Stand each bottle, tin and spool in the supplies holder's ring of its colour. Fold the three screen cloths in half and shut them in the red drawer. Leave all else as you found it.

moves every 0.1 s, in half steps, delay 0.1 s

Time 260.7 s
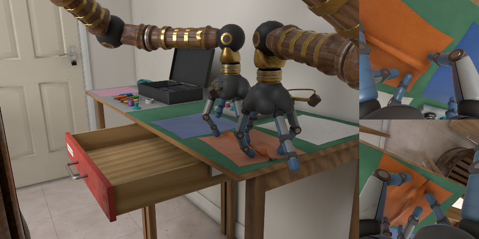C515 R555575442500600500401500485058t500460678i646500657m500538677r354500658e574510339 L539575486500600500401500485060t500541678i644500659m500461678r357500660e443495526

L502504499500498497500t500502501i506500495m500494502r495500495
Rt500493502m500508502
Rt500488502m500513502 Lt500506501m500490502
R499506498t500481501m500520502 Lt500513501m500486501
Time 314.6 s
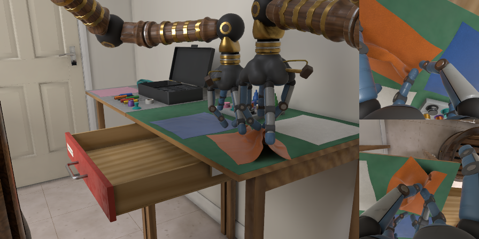C515 R555558444500600500401500516000t500498678i621500675m500517677r379500674e581499344 L538567485500600500400500492007t500512678i646500658m500486677r356500658e442495526

L501498502t500495497i496500503m500507496r503500503
L504498502t500501501i501500499m500500501r501500500
L504500502t500500501i501500500m500501500
L504500502t500498499i496500503m500504498r499500499
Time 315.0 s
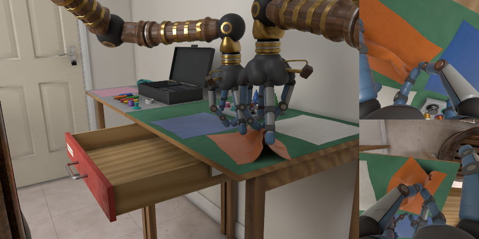C515 R555558444500600500401500516000t500498678i621500675m500517677r379500674e581499344 L539567486500600500400500492003t500511678i644500659m500489677r359500662e442494526

L505498503t500502501i501500499m500498502r495500496
L505498503i502500498
L505500503i505500496r495500496
L505500503i505500496r496500496
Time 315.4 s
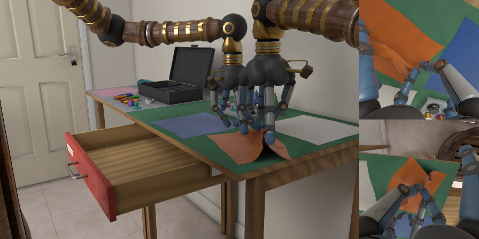C515 R555558444500600500401500516000t500498678i621500675m500517677r379500674e581499344 L540567486500600500400500492005t500512678i641500662m500488678r358500661e443494526

L505500503i504500496r498500498
L505502503i502500498
L504502502i503500497
L504502502
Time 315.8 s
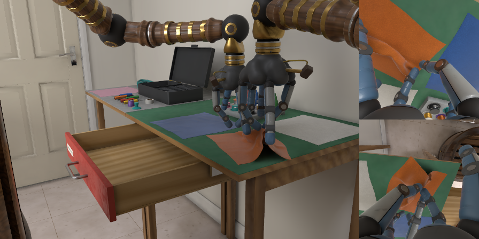C515 R555558444500600500401500516000t500498678i621500675m500517677r379500674e581499344 L542568487500600500400500492007t500513679i643500660m500487679r354500658e444494525

L504504502
L504504502
L503504500
L502506499
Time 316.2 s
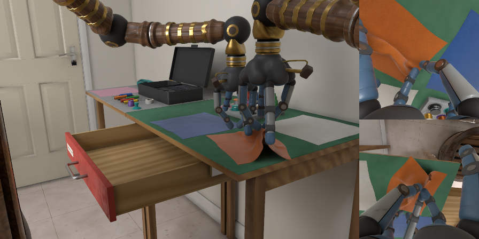C515 R555558444500600500401500516000t500498678i621500675m500517677r379500674e581499344 L543569488500600500400500492007t500514679i644500660m500487679r354500658e445494525

L502506499
L502506499
L500506500
L500508500e506498501
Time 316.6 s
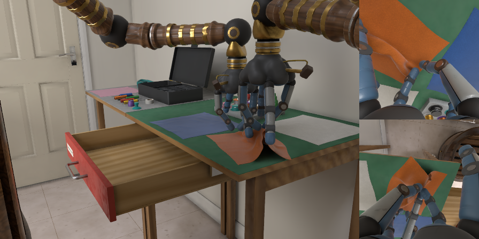C515 R555558444500600500401500516000t500498678i621500675m500517677r379500674e581499344 L544571488500600500400500492007t500514679i644500660m500487679r354500658e446495524

L499506498
L499504498
L497504500
L497504500
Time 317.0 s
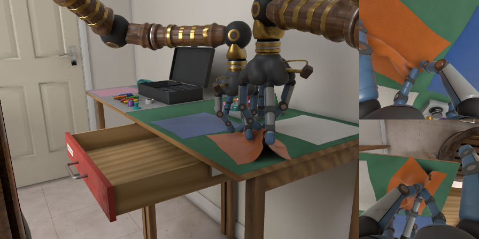C515 R555558444500600500401500516000t500498678i621500675m500517677r379500674e581500344 L544572488500600500400500492007t500514679i644500660m500487679r354500658e446495525

L499504498
hold
L499500498
hold
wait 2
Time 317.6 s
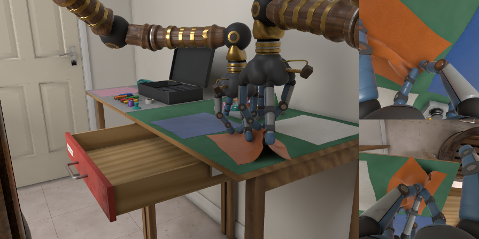C515 R555558444500600500401500516000t500498678i621500675m500517677r379500674e581500344 L544573488500600500400500492007t500514679i644500660m500487679r354500658e446496524

L499502498
L499504498
L499504498
L499504498
L495504497
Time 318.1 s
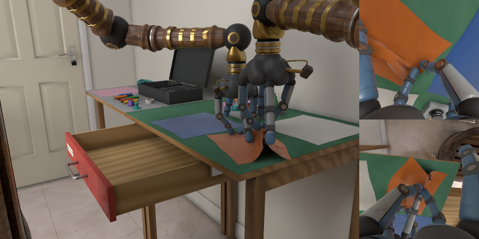C515 R555558444500600500401500516000t500498678i621500675m500517677r379500674e581500344 L544574488500600500400500492007t500513679i644500660m500487679r354500658e446496524

L491504495
L485504491
L478504489
L473504486
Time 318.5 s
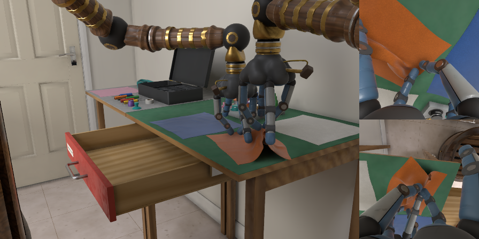C515 R555558444500600500401500516000t500498678i621500675m500517677r379500674e581500344 L543574488501600500400501492009t500513679i644500660m498484680r354500658e444497524

L470506486m502503499
L470506486m503504498
L470504486
L470504486m503504498e488502502
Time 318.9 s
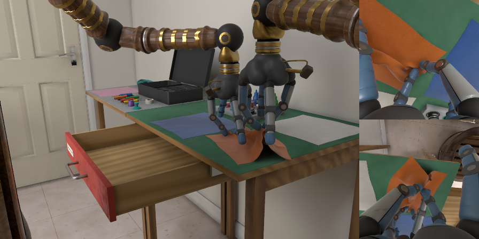C515 R555558444500600500401500516000t500498678i621500675m500517677r379500674e581500344 L538574485501600500400501492010t500513679i644500660m498484680r354500658e440498525

L472504484m502503499e488500502
L476502486t500502501
L480502488t500503501
L485502491t500504501
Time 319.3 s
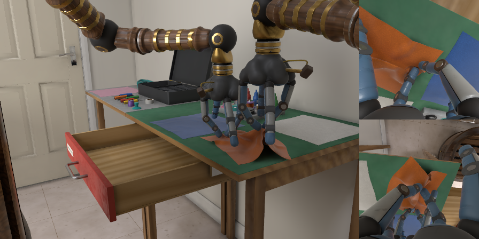C515 R555558444500600500401500516000t500498678i621500675m500517677r379500674e581499344 L532574483501600500400501492004t500511678i644500660m501487678r354500658e437498525

L489502493t500504502
L493502495m500501500
hold
Lt500504502m499500500
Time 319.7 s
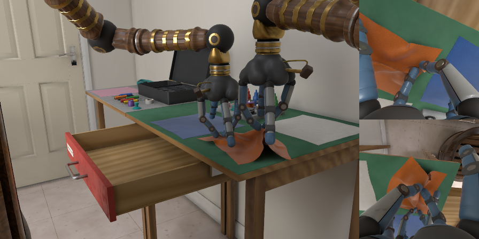C515 R555558444500600500401500516000t500498678i621500675m500517677r379500674e581499344 L530574482500600500400500492005t500513678i644500660m501488678r354500658e435499526

hold
Lt500504502m500499500
L496496495
L496490495
L502484499m499499500
L508482501t500499499
L515488503t500498499
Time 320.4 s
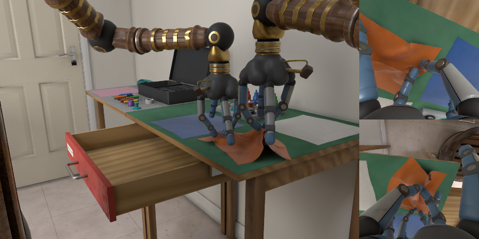C515 R555558445500600500401500516000t500498678i621500675m500517677r379500674e581499344 L530573482500600500400500492010t500516680i644500660m501487678r354500658e436498526

L519494508t500498499
L516496507
L512496505
L507496502
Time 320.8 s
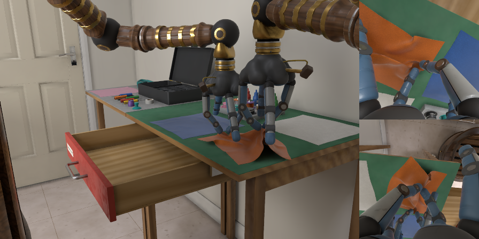C515 R555558444500600500401500516000t500498678i621500675m500517677r379500674e581499344 L534571483500600500400500492008t500514679i644500660m500486678r354500658e439497526

hold
hold
hold
Lt500506500m500494500
L499496498t500511500m500488500
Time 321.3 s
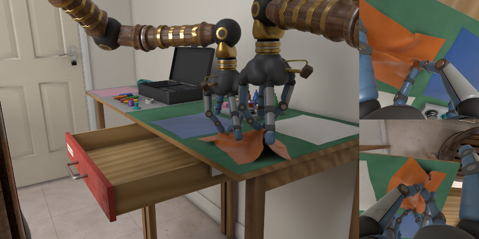C515 R555558444500600500401500516000t500498678i621500675m500517677r379500674e581499344 L535571484500600500400500492008t500514679i644500660m500486678r354500658e440497525

L500494497t500516500m500484501
L500490497t500517500m500482501
L500488497
L500488497
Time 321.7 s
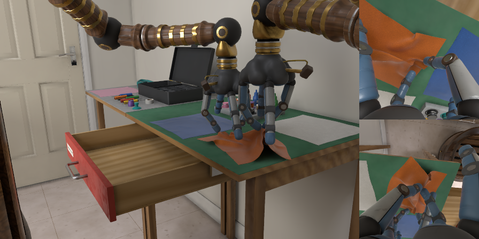C515 R555558444500600500401500516000t500498678i621500675m500517677r379500674e581499344 L536570483500600500400500492040t500531679i644500660m500471679r354500658e440497526

L502488496
L505486496
L508488494
L509494492e517492499
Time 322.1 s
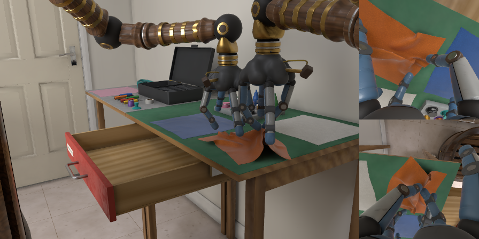C515 R555558444500600500401500516000t500498678i621500675m500517677r379500674e581499344 L536567483500600500400500492053t500537679i644500659m500464679r354500658e441496526

L510498490
L510498490
L510502490
L509506492
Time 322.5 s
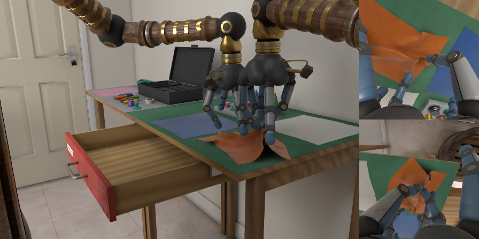C515 R555558444500600500401500516000t500498678i621500675m500517677r379500674e581499344 L539566481500600500400500492053t500537679i644500659m500464679r354500658e444495525

L505508493
L502510496
L500512497
L499514498
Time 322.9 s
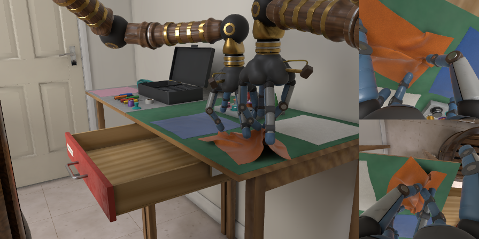C515 R555558444500600500401500516000t500498678i621500675m500517677r379500674e581499344 L540569480500600500400500492053t500537679i644500659m500464679r354500658e446496524

L499514498
L497512500
L497510500
L499510498
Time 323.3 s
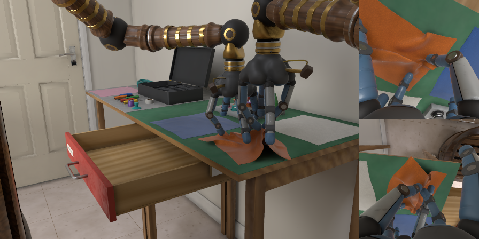C515 R555558444500600500401500516000t500498678i621500675m500517677r379500674e581499344 L540572480500600500400500492053t500537679i644500659m500464679r354500658e445497523

L499510498
L499508498
L499504498
L499502498
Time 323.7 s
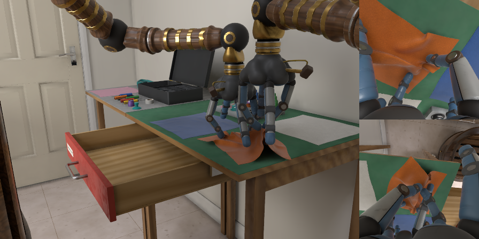C515 R555558444500600500401500516000t500498678i621500675m500517677r379500674e581499344 L540574480500600500400500492053t500537679i644500659m500464679r354500658e445498523

Lm500499500
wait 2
Lt500495500i502500498m500504500
hold
Lt500495500m500505500
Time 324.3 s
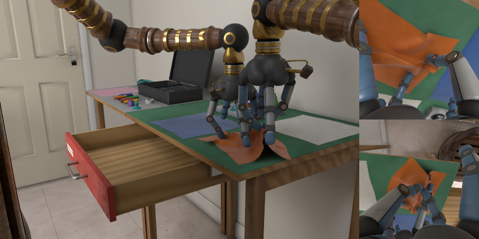C515 R555558444500600500401500516000t500498678i621500675m500517677r379500674e581499344 L540574480500600500400500492051t500535679i644500660m500464679r354500658e445499523

Lt500495500m500505500
Lt500495500m500505500
Lt500495500m500501500
Lt500495500
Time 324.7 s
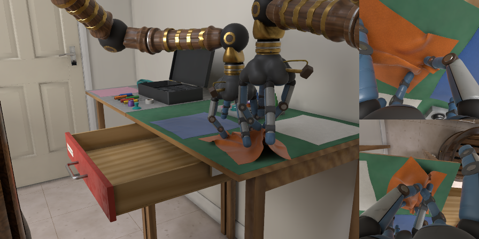C515 R555558444500600500401500516000t500498678i621500675m500517677r379500674e581499344 L541574480501600500400501492042t500528679i643500660m500467680r354500658e445499523

Lt500495500
Lt500495500
Lt500495500
Lt500495500
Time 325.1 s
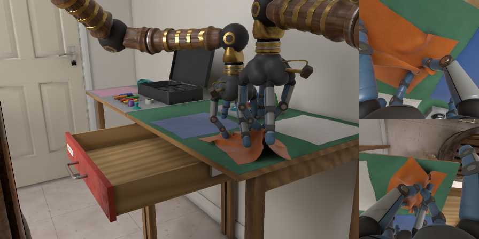C515 R555558444500600500401500516000t500498678i621500675m500517677r379500674e581499344 L541574480501600500400501492036t500522679i643500660m500466679r354500658e445499523

Lt500495500
Lt500495500
Lt500495500
Lt500494500
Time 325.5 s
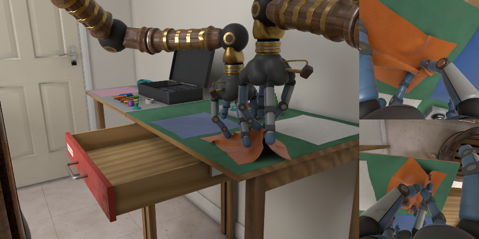C515 R555558444500600500401500516000t500498678i621500675m500517677r379500674e581499344 L541574480501600500400501492030t500516679i643500660m500466679r354500658e445499523

Lt500494500
Lt500494499
Lt500493499
Lt500493499
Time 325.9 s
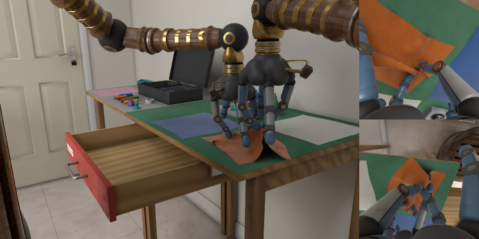C515 R555558444500600500401500516000t500498678i621500675m500517677r379500674e581499344 L540574480500600500400500492023t500509679i643500660m500467679r354500658e445499523

Lt500494501
Lt500495500m500503499
Lt500495496i500500499m500509497r504500504
Lt500495495i496500503m500510497r507500506
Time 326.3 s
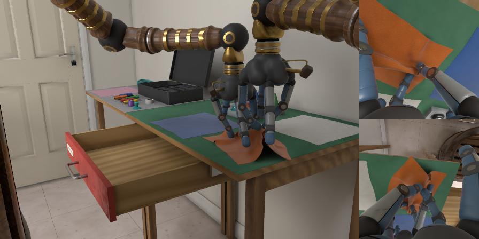C515 R555558444500600500401500516000t500498678i621500675m500517677r379500674e581499344 L540574480500600500400500492016t500504681i643500660m500468679r354500658e445498523

Li494500505r508500506
Li496500503r508500506
Lt500499500i498500502r508500506
Li498500501r508500505
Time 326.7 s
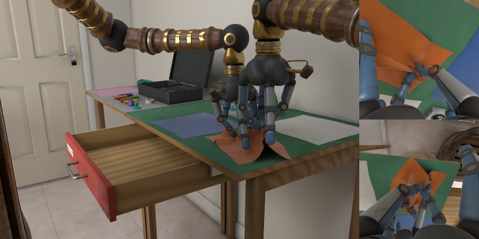C515 R555558444500600500401500516000t500498678i621500675m500517677r379500674e581499344 L540575480500600500400500492003t500499676i634500668m500476676r364500665e445499523

Lm500501499r508500505
Lt500498500i498500501m500502499r507500504
Li495500503r508500504
Li494500503
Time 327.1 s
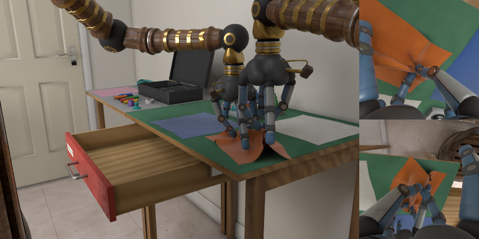C515 R555558444500600500401500516000t500498678i621500675m500517677r379500674e581499344 L540575480500600500400500492002t500498677i631500669m500477676r373500672e445499523

Li495500503r504500502
Lt500499500i495500503
Li495500503
Li497500502
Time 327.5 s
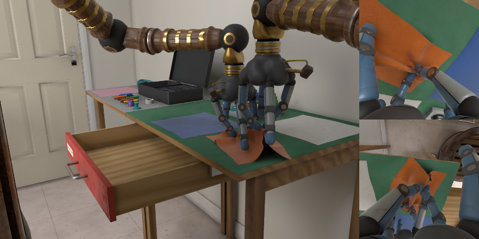C515 R555558444500600500401500516000t500498678i621500675m500517677r379500674e581499344 L540575480500600500400500492002t500498677i625500673m500477676r379500674e445499523

Li498500501
hold
Rt500503498m500495498 Lt500498499m500502499
R499498498500498500500t500505497i498500501m500491496r502500501 L499496498t500496498i498500500m500505498r502500501
R500496500500496500500t500506496i497500501r503500502 L499494498500498500500i497500501m500506498r504500502
R502494499502492499500i497500501m500491495r504500502 L499488498i496500502r504500502
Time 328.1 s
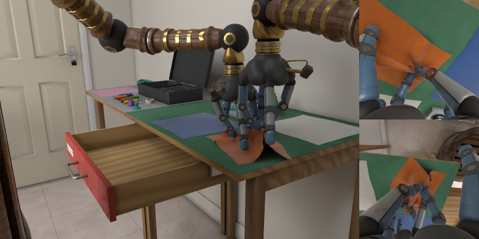C515 R555558444500600500401500515000t500498678i621500675m500517677r380500674e581499344 L540574480500600500400500492000t500497677i621500675m500477676r379500674e445499523

R502492499502488499500i497500501 L497482500500498500500t500496498i497500502r503500502
R502488499500486500500i498500501r502500501 L497476500502496499500i497500501m500506497r502500501e505488506
R502486499500482500500i498500501 L497474500502494499500t500495498r502500501
R503486500500480500500r501500501 L496472501500496500500
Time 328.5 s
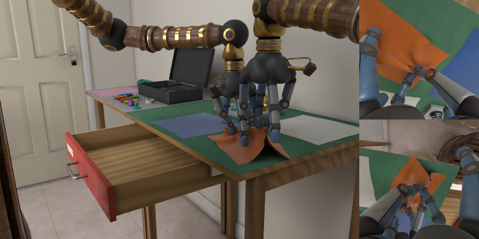C515 R555556445500600500400500507000t500498677i617500676m500516677r383500676e582497344 L540571480500600500401500489000t500497677i617500677m500478676r383500676e445497524

R503486500500480500500 L494468499498496501500
R502484499500478500500 L496468498500494500500
R500484497500478500500 L494470499m500507497
R502484499500486500500 L494470499500498500500
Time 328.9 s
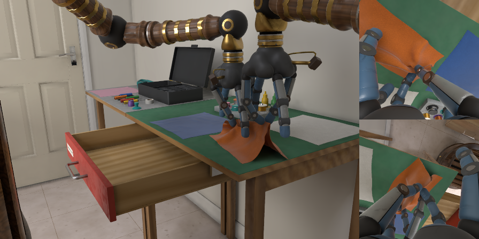C515 R556554445500600500400500491000t500498677i616500677m500516677r384500677e584494345 L540565480500600500401500485000t500497678i616500677m500477676r384500677e445495525

R500484500 L494468499
R500484500 L494468499e506482508
R502484499 L494468499
R500484497 L494468499
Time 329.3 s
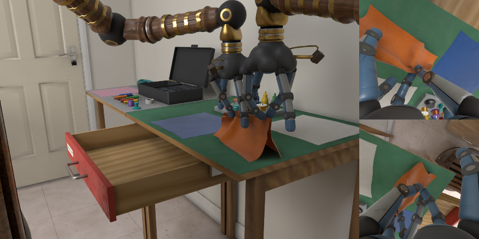C515 R557550445500600500401500485000t500498677i616500677m500516677r384500677e585492345 L539558480501600500401501485000t500497678i616500677m500477677r384500677e445493526

R499484498 L493470498
R499484498500498500500 L493470498
R499484498 L494470499
R502484499e508480504 L494470499
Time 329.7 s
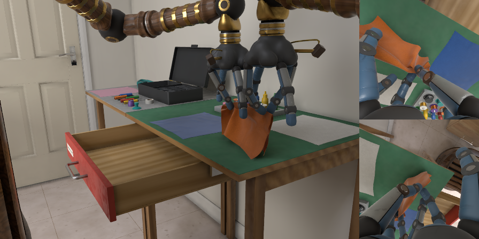C515 R557547445500600500401500484000t500498677i616500677m500516677r384500677e586490345 L538552480501600500401501485000t500497678i616500677m500477677r384500677e444490528

R502486499e512468505 L493472501
R500488500e511472504 L494474499
R499490498e510474502 L496478498
R499492498e508480501 L496484498
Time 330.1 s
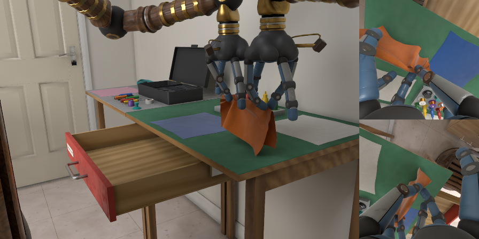C515 R557544445500600500401500484000t500498677i616500677m500516677r384500677e588485346 L536545481501600500401501485000t500497678i616500677m500477677r384500677e444487529

R499494498 L496490498
R499496498
hold
hold
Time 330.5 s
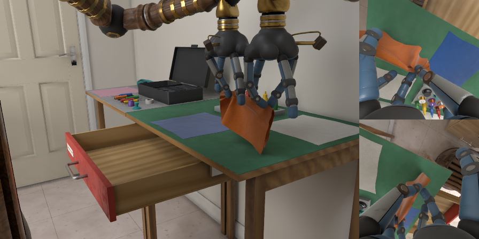C515 R557543445500600500401500484000t500498677i616500677m500516677r384500677e589482346 L536543480501600500401501485000t500497678i616500677m500477677r384500677e444487529

hold
hold
hold
hold
hold
hold
hold
hold
hold
R499498498
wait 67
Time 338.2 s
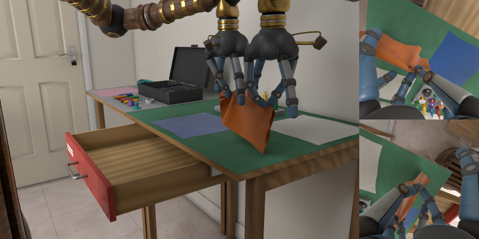C515 R557543445500600500401500484000t500498677i616500677m500516677r384500677e589482346 L536543480500600500401500485000t500497678i616500677m500478677r384500677e445487529

hold
hold
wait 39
R494496499 L496496501
R490494500 L491492502
